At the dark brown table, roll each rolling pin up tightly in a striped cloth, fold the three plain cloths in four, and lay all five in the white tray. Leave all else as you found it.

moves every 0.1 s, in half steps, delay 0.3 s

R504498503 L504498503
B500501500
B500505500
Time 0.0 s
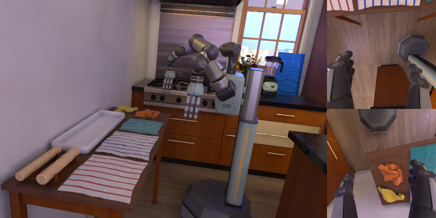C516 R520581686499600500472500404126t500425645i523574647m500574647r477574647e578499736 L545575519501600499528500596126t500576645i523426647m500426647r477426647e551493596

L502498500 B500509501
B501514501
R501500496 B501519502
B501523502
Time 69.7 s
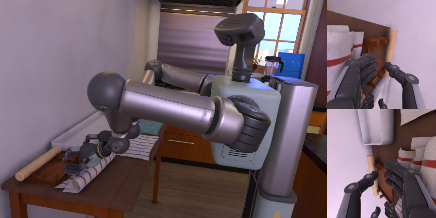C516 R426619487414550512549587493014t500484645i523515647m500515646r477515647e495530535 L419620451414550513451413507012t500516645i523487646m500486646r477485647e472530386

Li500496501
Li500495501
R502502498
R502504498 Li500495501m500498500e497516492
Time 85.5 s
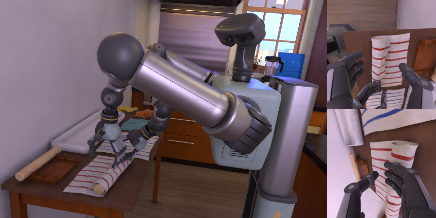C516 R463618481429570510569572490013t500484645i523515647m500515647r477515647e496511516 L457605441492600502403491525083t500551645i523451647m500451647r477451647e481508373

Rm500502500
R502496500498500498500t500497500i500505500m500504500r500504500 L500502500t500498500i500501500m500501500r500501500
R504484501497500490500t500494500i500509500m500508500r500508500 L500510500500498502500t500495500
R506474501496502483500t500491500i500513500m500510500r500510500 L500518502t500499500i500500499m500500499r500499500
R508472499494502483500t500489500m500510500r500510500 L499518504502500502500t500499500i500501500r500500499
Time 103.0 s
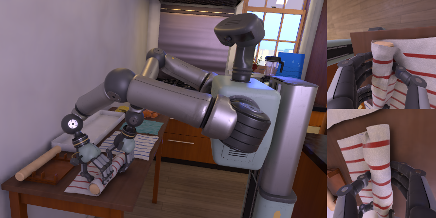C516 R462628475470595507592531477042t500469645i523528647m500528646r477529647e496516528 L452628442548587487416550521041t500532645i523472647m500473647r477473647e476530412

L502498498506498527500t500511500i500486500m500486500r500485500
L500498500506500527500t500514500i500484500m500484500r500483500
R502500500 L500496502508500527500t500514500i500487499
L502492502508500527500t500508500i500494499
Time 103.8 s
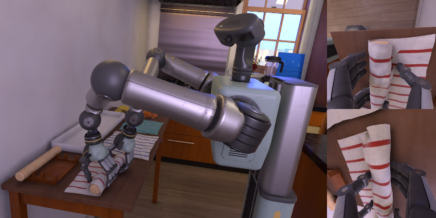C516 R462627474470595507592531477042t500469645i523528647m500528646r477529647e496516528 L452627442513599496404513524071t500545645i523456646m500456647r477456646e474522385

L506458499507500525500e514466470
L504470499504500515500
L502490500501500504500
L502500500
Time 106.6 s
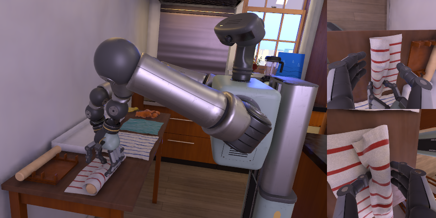C516 R457627476536593491590463477041t500469645i523528647m500528646r477529647e491527518 L452613442475597503406475522071t500545645i523456646m500456647r477456647e479510374

Lt500502500i500498500m500498500r500498500
R504498501503500508500t500508498i500498499m500499499r500497499 L493504505501500496500t500505500i500495500m500495500r500495500
R504498501504500519500t500495500i500508500m500508500r500507500 L486510512501502492500t500507500i500493500m500493500r500493500
R504498503505500521500t500486500i500515500m500515500r500514500 L486514514501504492500
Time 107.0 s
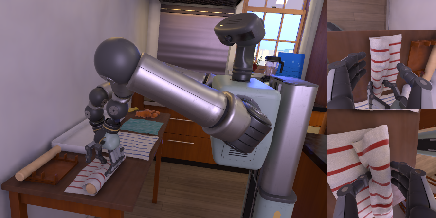C516 R457627476536593491590463477041t500469645i523528647m500528646r477529647e491527518 L452613442475597503406475522072t500546645i523456646m500456647r477456647e479510374

R504500503505500521500t500484500i500516500m500515500r500515500 L490514513
R504498501505500523500i500510500r500510500 L495516509500500498500
R504496501505500523500t500494500e511482522 L501516508
R505496505505500521500m500501500 L503516508
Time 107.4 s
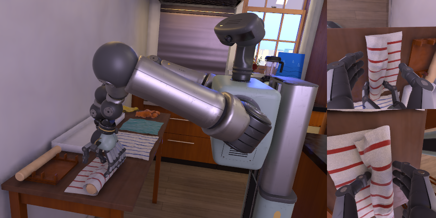C516 R457627476522597494594477476062t500460645i523540647m500540646r477540647e493524525 L449616445479598504405479524084t500551645i523450646m500450647r477450647e478513376

R505498509505500521500 L503516506
R505498511505500521500 L501518506
R507498511505500521500 L501520506
R508498513505500523500 L503522504e495510509
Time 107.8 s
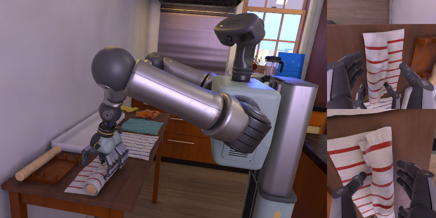C516 R457627477506600498597494476072t500455645i523544647m500544646r477544647e495521530 L448620446480598504405480524085t500552645i523449646m500449647r477449647e477516378

R510498517505500523500 L504522503
R511498524505500521500 L504522501
R513500524506500519500 L502522500
R508500515502500512500 L502514500
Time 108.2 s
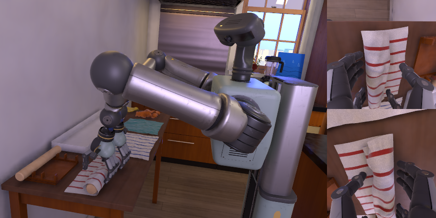C516 R457627480489599502596511476072t500454645i523544647m500544646r477544647e498518534 L448625447480598504405479524085t500552645i523449646m500449647r477449647e476518380

R503498504501500504500 L502504500
hold
hold
hold
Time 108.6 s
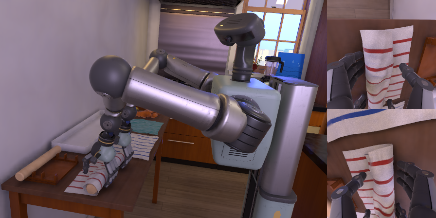C516 R459627484480598505595521476072t500454645i523544647m500544646r477544647e499517537 L449628447480598504405479524085t500552645i523449646m500449647r477449647e475520381

hold
R502500502
hold
hold
R502500500
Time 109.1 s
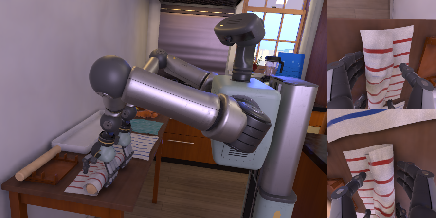C516 R459627484480598505595521476072t500454645i523544647m500544646r477544647e499517537 L449628447480598504405479524085t500552645i523449646m500449647r477449647e475520381

hold
hold
R504498499500500502500t500503500i500497500m500496500r500497500 L504500499502500502500t500494500i500504500m500503500r500503500
R504498499501500504500t500507500i500493500m500493500r500493500 L506500499501500504500t500490500i500507500m500507500r500507500
R504498499501500504500t500510500i500490500m500490500r500490500 L506500499501500504500t500487500i500510500m500510500r500510500
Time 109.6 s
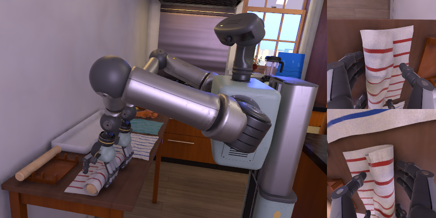C516 R459627484480598505595521476072t500454645i523544647m500544646r477544647e499517537 L449628447480598504405479524085t500552645i523449646m500449647r477449647e475520381

R504500499501500504500t500512500i500488500m500489500r500489500 L506500499501500504500t500491500i500511500m500511500r500512500
R504500501501500504500t500512500i500488500m500488500r500488500 L506500499501500504500i500512500m500512500r500512500
R504500499501500504500t500512500i500488500m500488500r500488500 L506500499501500506500t500497500i500512500m500512500r500512500
R504498499501500506500t500502500i500499500m500499500r500498500 L506500499t500494500i500512500m500512500r500512500
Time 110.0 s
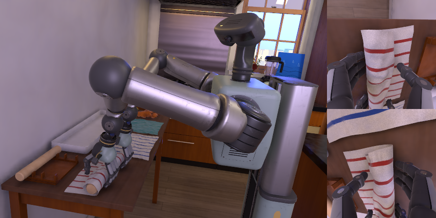C516 R459627484477597506594523476058t500461645i523536647m500536646r477537647e499517537 L449628447477597505406477523068t500543645i523457646m500456647r477456647e475520380

R506498499t500508498i500496499m500497499r500496499 L506500499501500504500t500491500i500512500m500512500r500512500
R504500499501500504500t500514496i500493498m500494499r500493498 L506500499501500504500t500489500i500505500m500505500r500505500
R504500499501500504500t500516496i500491498m500492499r500492498 L506500499501500504500t500500499i500506500m500506500r500506500
R506500499501500504500 L506500499501500506500t500498499m500503499r500503499
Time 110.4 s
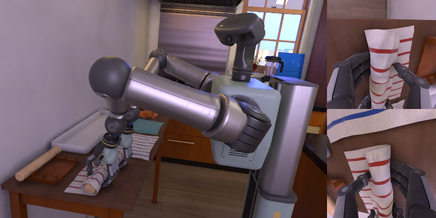C516 R459627484474596506593527476043t500467646i523528647m500528647r477529647e499517537 L450629447474596506406473523052t500539645i523469647m500469647r477469647e475521380

R504500499501500504500 L506500499t500493499i500505499m500506499r500506499
Lt500486497i500507498m500507498r500508498
R504498499500498502500 Lt500485497i500507498m500508498
hold
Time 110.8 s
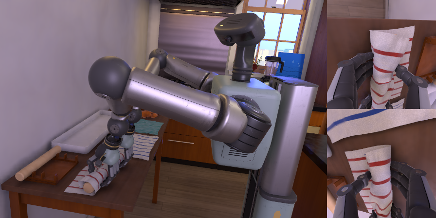C516 R460628484471595507592530476042t500469645i523529647m500528647r477528647e499517536 L451629447471595507408470523043t500535645i523474647m500474647r477474647e475521379

R502498500
hold
hold
L502498498
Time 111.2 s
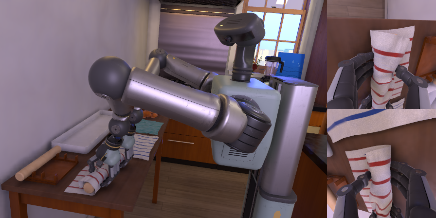C516 R460628484470595507592531477042t500468645i523529647m500528647r477528647e499517536 L451629447471595507408470523042t500535645i523475647m500475647r477474647e475521379

hold
Le505486511
Ri500491498 Le508472517
L502498500e509468521
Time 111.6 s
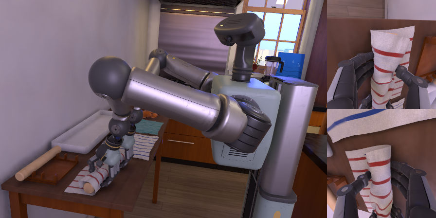C516 R460628484470595507592531477042t500468645i523529647m500528647r477528647e499517536 L451629447471595507408470523042t500535645i523475647m500475647r477474647e475521379

R500498500499500494500 L500498500499500494500e506480517
R498498500496500485500 L498498500498500486500
R496496501494500481500 L496498501496500481500
R494496501495500479500e500500500 L494498501494500481500
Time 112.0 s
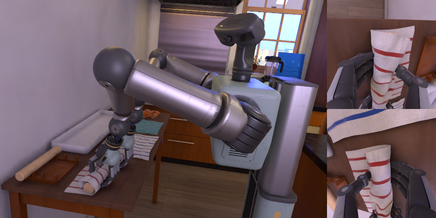C516 R460628484472596507593529476042t500468645i523529647m500528647r477528647e499517536 L451629447472596506407471523042t500535645i523475647m500475647r477474647e477514383

R494498501495500479500 L494498501494500481500
R496498501496498481500 L496498501494500481500
R496498501496500481500 L496500501494500481500
R496498501494500481500 L496500501494500481500
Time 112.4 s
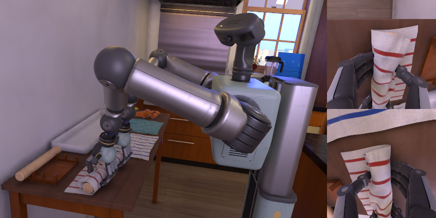C516 R459627484487599503596514475042t500469645i523529647m500528647r477528647e499518537 L450629447486599503404486524042t500535645i523475647m500475647r477474647e476515385

R496498499494500481500 L496500501496500481500
R496498501494500481500 L496500501495500479500
R494498499494500481500 L496500499495500479500
R494498501494500481500 L496502499494500481500
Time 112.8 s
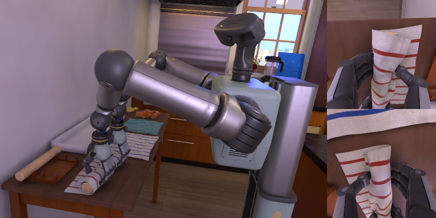C516 R458627484501600499597499475042t500469645i523528647m500528647r477528647e498520536 L449629447501600499403501524042t500535645i523475647m500475647r477474647e476517389

R494498501496500481500 L496502499494500481500
R496498501496500481500 L496502501494500481500e501512551
R496498501495500479500 L496502499494500481500
R496500501494500481500 L496502499494500481500
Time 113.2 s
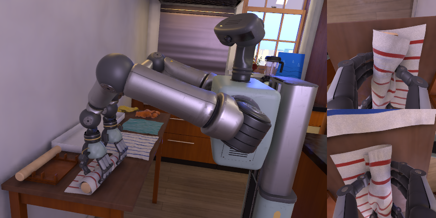C516 R456627485516599495596483476042t500469645i523528647m500528647r477528647e496522532 L448629448516599495404517524042t500535645i523474647m500475647r477474647e475520396

R494500501496500481500 L496504499495500479500
R496500501496500481500 L496504499495500479500e508526564
R498498500498500488500 L498502500496500487500
R500498500
